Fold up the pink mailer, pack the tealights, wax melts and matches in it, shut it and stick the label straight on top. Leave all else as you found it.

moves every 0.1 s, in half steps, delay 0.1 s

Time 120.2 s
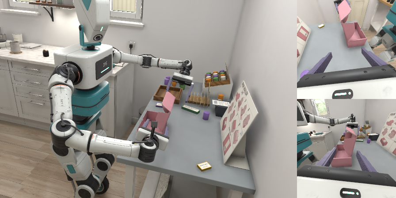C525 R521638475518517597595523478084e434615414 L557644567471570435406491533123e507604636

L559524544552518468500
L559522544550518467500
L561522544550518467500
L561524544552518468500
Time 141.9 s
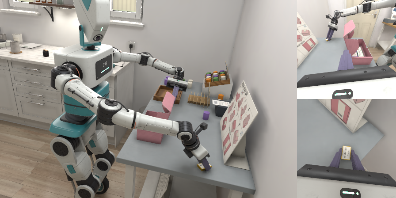C525 R579672448551583524543500410036e471603436 L548642545480537409402488517000e499607647

L505598470499496487500
L492576444500504492500
L479548420499514496500
L470528406500520498500
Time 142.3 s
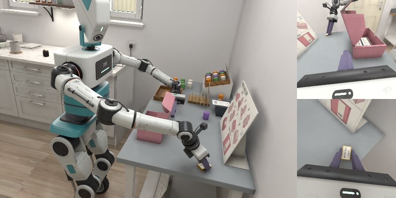C525 R579672448551583524543500410036e471603436 L548662537484537409401497516000e500617641

L466518407500524498500e536510414
L464510421500524498500
R498494500 L465504442502520500500
R488456497 L477500469502512500500
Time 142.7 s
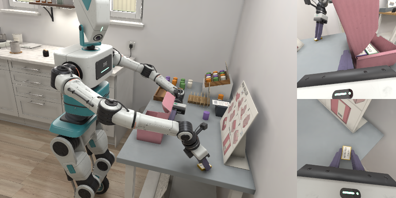C525 R579672448551583524543500410036e471603436 L541667517469537412406498533000e507621623

R474420496500502500500
R451420506500506500500
R431442520501510502500 L500500500
R416462530501512502500
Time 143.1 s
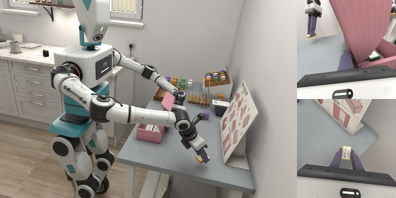C525 R573659448552583522540499409036e463595427 L538667513464538415408498538000e508621619

R408476536501514502500
R405482540502516500500
R405484540502516500500
R405484540501516502500e448478476
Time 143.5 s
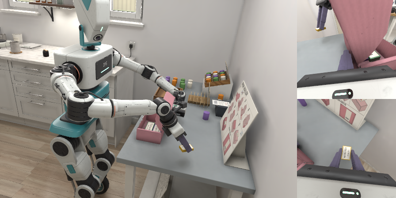C525 R553652455554582516530499405036e448589416 L538667513464538415408498538000e508621619

R405484540501516502500
R405484540500518502500
R406482538500518502500
R407482540500516502500
